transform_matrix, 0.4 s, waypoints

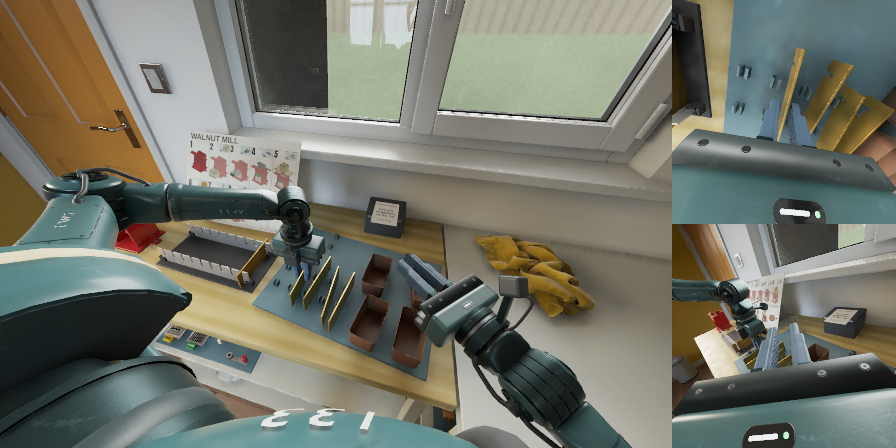R 409 80 1006, 49 87 -1, 87 -49 -1, 16. L 399 319 845, 1 0 -100, 23 -97 1, 14. Base. Head 31 39. Camera 103 44 1326, 67 40 -63, 51 -86 0
right matrix: 0.014 0.872 0.490 0.409 0.003 -0.490 0.872 0.080 1.000 -0.011 -0.009 1.006; gripper: 0.016
left matrix: 0.974 0.228 0.011 0.399 0.228 -0.974 -0.003 0.319 0.010 0.005 -1.000 0.845; gripper: 0.014
base: 0.000 0.000 0.000
head: 0.541 0.680

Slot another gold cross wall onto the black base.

right matrix: 0.014 0.872 0.490 0.409 0.003 -0.490 0.872 0.081 1.000 -0.011 -0.009 1.006
left matrix: 0.974 0.228 0.003 0.399 0.228 -0.974 -0.007 0.319 0.001 0.008 -1.000 0.845; gripper: 0.000
head: 0.539 0.680
